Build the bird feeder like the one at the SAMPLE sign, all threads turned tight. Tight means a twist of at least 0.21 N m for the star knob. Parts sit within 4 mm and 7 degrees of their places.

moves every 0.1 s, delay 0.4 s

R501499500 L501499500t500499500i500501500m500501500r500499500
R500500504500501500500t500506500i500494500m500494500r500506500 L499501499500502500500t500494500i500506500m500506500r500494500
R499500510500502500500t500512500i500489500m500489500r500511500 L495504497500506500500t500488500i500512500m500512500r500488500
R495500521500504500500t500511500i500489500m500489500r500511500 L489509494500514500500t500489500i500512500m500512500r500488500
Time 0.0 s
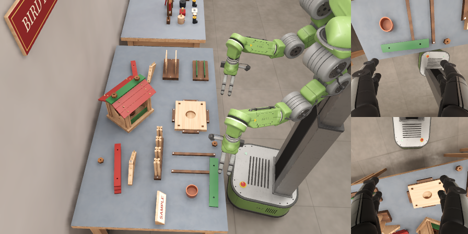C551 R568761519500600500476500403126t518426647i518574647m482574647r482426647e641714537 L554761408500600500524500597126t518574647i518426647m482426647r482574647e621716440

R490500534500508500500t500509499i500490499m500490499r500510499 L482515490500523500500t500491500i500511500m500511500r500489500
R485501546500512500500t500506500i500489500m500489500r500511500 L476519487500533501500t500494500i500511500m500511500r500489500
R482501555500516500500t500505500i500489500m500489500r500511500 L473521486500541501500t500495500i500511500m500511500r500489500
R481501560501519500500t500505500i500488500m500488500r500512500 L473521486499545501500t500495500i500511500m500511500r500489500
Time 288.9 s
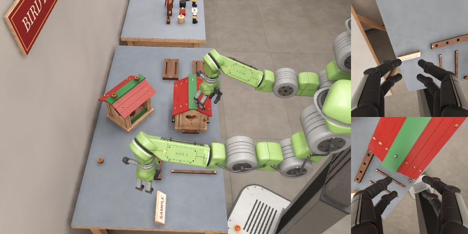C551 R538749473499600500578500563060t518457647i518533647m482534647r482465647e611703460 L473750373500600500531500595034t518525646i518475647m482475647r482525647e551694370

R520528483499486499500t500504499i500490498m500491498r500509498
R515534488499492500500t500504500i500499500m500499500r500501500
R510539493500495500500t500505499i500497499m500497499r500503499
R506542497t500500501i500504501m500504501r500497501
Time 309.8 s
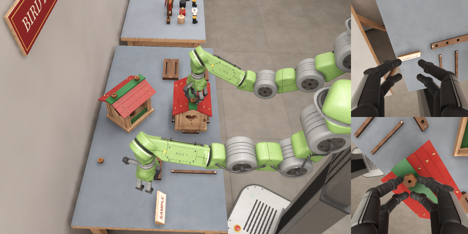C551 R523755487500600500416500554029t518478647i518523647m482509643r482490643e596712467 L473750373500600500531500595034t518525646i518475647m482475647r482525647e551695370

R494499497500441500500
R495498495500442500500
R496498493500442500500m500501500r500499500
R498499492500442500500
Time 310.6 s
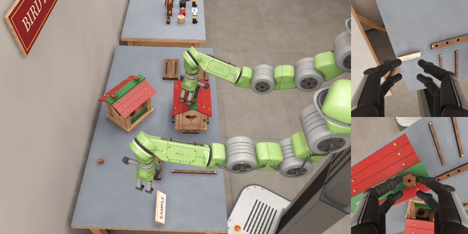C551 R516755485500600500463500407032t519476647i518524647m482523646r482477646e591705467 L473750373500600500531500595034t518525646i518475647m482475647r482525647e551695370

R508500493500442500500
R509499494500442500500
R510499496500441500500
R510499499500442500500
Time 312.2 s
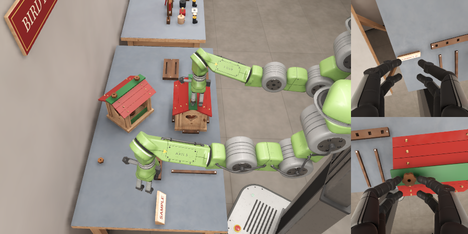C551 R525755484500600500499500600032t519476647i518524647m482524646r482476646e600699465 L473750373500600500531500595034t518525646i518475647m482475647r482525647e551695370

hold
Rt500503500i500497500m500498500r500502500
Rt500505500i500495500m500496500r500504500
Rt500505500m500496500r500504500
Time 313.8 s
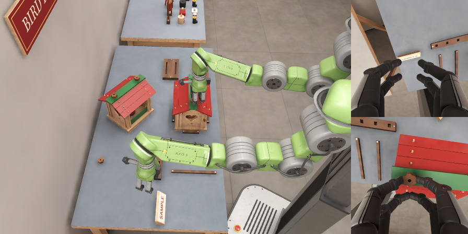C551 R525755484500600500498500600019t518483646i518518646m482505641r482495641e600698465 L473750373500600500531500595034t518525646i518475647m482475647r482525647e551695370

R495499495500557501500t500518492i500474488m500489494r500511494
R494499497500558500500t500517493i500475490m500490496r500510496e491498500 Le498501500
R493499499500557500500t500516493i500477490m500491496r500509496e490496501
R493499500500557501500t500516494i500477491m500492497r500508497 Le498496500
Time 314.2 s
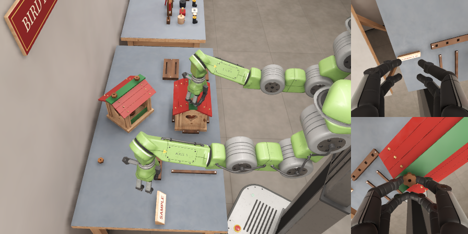C551 R524755480500600500574500567019t518483646i518519646m482505642r482495642e599702464 L473750373500600500531500595034t518525646i518475647m482475647r482525647e551695370

R494499502500557501500t500515494i500478491m500493496r500507496
R494499504500558500500i500479492m500493497r500507497
R495500506500557500500t500514494i500480492m500494497r500506497
R497500507500557501500t500514495i500481493m500495498r500505498
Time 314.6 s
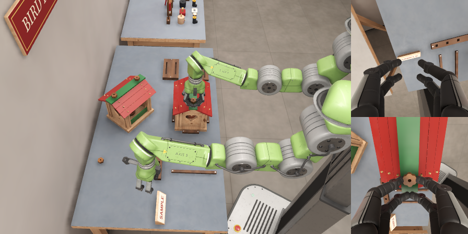C551 R520755479500600500599500488020t518483646i518519646m482506642r482494642e596702464 L473750373500600500531500595034t518525646i518475647m482475647r482525647e551696370

R499499508500558501500
R500499509500557500500
R501500509500557500500m500495498r500505498
R503500509500557500500
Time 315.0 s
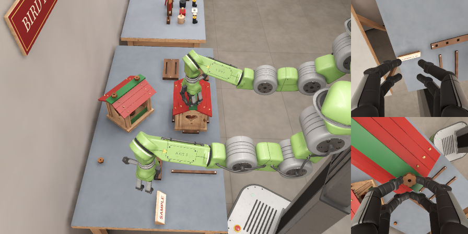C551 R517755481500600500555500417020t518482647i518519646m482506642r482494642e592703465 L473750373500600500531500595034t518525646i518475647m482475647r482525647e551694370

R505499508500557500500t500513495i500483494m500496498r500504498
R507499507500557501500t500512495m500497498r500503498
R508500506500557501500
R509500505500557500500
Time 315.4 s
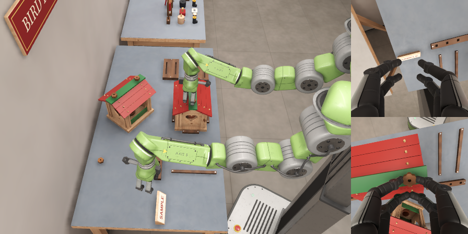C551 R516755485500600500472500404020t518482647i518519646m482506643r482494643e591704467 L473750373500600500531500595034t518525646i518475647m482475647r482525647e551694370

R510500503500557500500t500513495i500482493m500495498r500505498
R511500501500557500500t500515494i500480492m500493497r500507497
R511500500500558500500i500479492
R510500498500558500500
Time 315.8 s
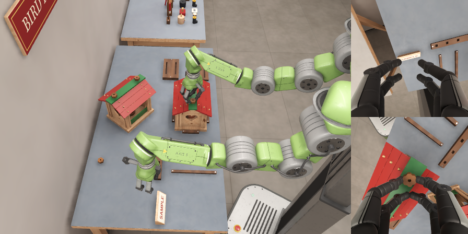C551 R518755487500600500409500458020t518482647i518519646m482506642r482494642e592707468 L473750373500600500531500595034t518525646i518475647m482475647r482525647e551694370

R509500496500557500500i500480492
R508499495500553500500
R505499496500533500500
R502500499500512500500
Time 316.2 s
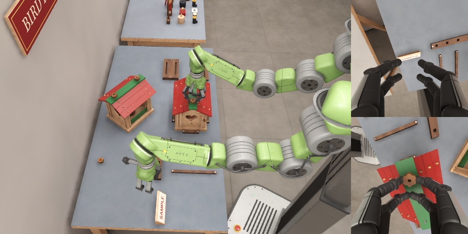C551 R522755488500600500409500542020t518482647i518519646m482506642r482494642e595711468 L473750373500600500531500595034t518525646i518475647m482475647r482525647e551694370

hold
hold
R502499500500498500500t500511496i500485495m500496498r500504498
R502499501500497500500t500504499i500495499m500498500r500502500
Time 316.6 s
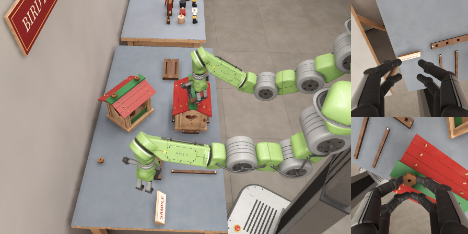C551 R524755486500600500451500587020t518482647i518519646m482506642r482494642e597714467 L473750373500600500531500595034t518525646i518475647m482475647r482525647e551694370

R501500501500496500500t500499500i500501500m500501500r500499500
R500500501500491500500t500499500i500501500m500501500r500499500
R499499503500472500500t500498500i500502500m500502500r500498500
R496499505500452500500t500498500i500502500m500502500r500498500
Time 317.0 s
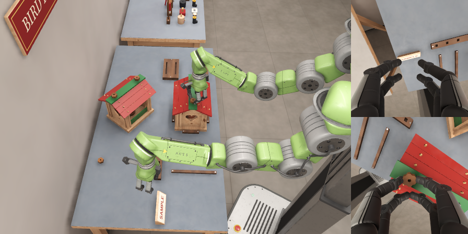C551 R524755486500600500450500586020t518482647i518519646m482506642r482494642e596714467 L473750373500600500531500595034t518525646i518475647m482475647r482525647e551694370

R494499505500443500500t500495500i500505500m500508501r500492501
R494499503500442500500t500496499m500511502r500489502
R494499501500442500500m500512503r500488503
R493498499500442500500t500500499i500499500m500509503r500491503
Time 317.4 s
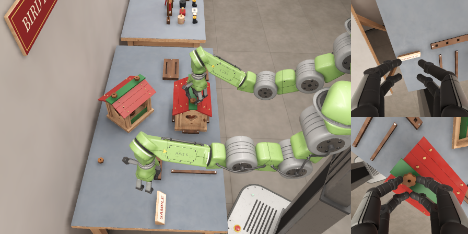C551 R523755487500600500426500567027t519479647i518522647m482508643r482492643e596713467 L473750373500600500531500595034t518525646i518475647m482475647r482525647e551694370

R493498497500441500500t500501500r500494502
R494499496500441500500m500503501
R496499494500442500500
R497499493500442500500
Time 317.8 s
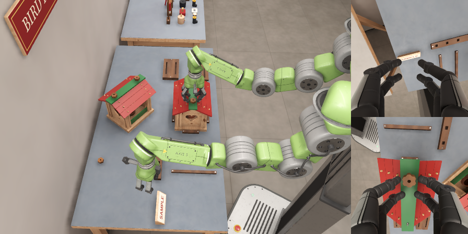C551 R520755488500600500401500486035t519475646i518526647m482519645r482481645e593710468 L473750373500600500531500595034t518525646i518475647m482475647r482525647e551694370

R499499492499442500500m500501500r500499500
R501499492499442500500
R503499492500442500500
R505499492500442500500
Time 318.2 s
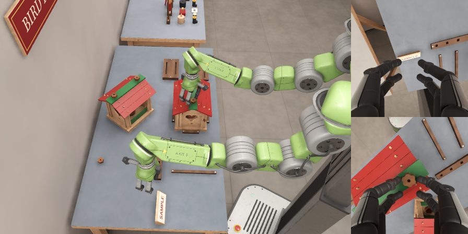C551 R516755486500600501448501414032t519476646i518524647m482523646r482477646e591706467 L473750373500600500531500595034t518525646i518475647m482475647r482525647e551694370

R507499492500442500500
R508499493500441500500
R509500495500441500500
R510500497499442500500
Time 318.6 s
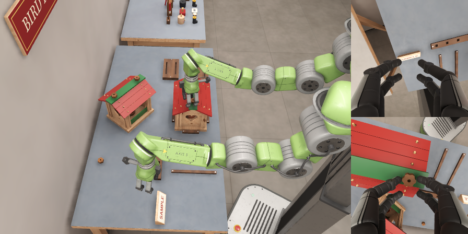C551 R516755482500600500533500406032t519476646i518524647m482524646r482476646e591704466 L473750373500600500531500595034t518525646i518475647m482475647r482525647e551694370

R510500499499442500500
R510499502500442500500
R510499504500441500500
R510499504500441500500
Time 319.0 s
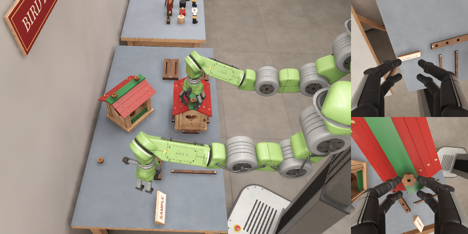C551 R519755479500600500594500466032t519476646i518524647m482524646r482476646e594704464 L473750373500600500531500595034t518525646i518475647m482475647r482525647e551694370

R509499505500442500500
R507499507500442500500
R505499509500441500500
R504500509500444500500
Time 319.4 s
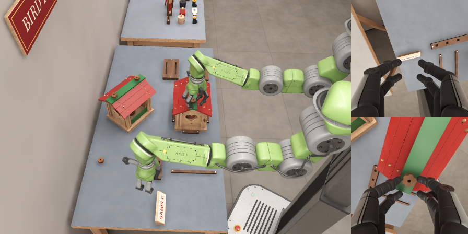C551 R523755480500600500586500551032t519476646i518524647m482524646r482476646e598703464 L473750373500600500531500595034t518525646i518475647m482475647r482525647e551694370

R502499507500453500500
R500499506500462500500
R500499505500467500500
R501499504500474500500
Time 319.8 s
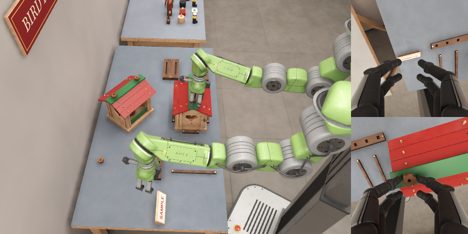C551 R525755483500600500516500599032t519476646i518524647m482524646r482476646e600700465 L473750373500600500531500595034t518525646i518475647m482475647r482525647e551694370

R501499502500487500500
Re498486501 Le498501500
hold
hold
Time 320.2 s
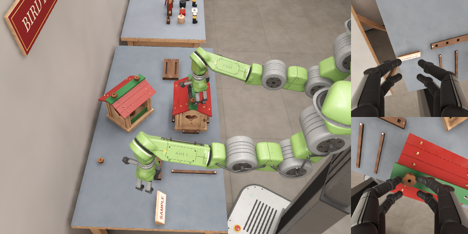C551 R525755485500600500460500592032t519476646i518524647m482524646r482476646e600697466 L473750373500600500531500595034t518525646i518475647m482475647r482525647e551694370

R502500501
hold
Rt500502500i500497500m500498500r500502500
R502499500t500505500i500495500m500495500r500505500
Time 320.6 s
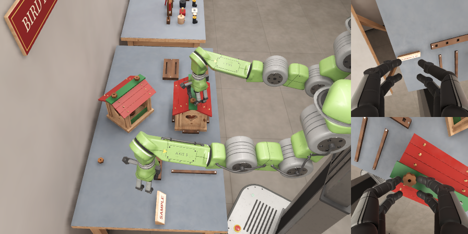C551 R524755485500600500454500589032t519476646i518524647m482524646r482476646e600692466 L473750373500600500531500595034t518525646i518475647m482475647r482525647e551694370

Ri500495500
Rt500505500i500495500m500495500r500504500
R502499500500501500500t500499500i500499500m500495500r500505500
R502499500500503500500t500501500i500497499m500499500r500501500e499504501
R502500500500505500500t500510496i500484494m500488495r500512495e499507500
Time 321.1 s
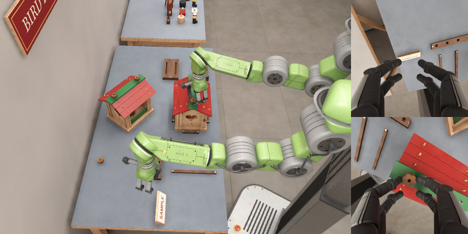C551 R525755486500600500454500589026t519479646i518521647m482521646r482479646e600692466 L473750373500600500531500595034t518525646i518475647m482475647r482525647e551695370

R502500499500508500500t500521491i500472487m500476488r500524488e499506500 Le498501500
R502499498500514500500t500527487i500463480m500468482r500532482
R503498495500530500500t500525488i500465481m500478487r500522487
R503498492500547501500m500480490r500520490
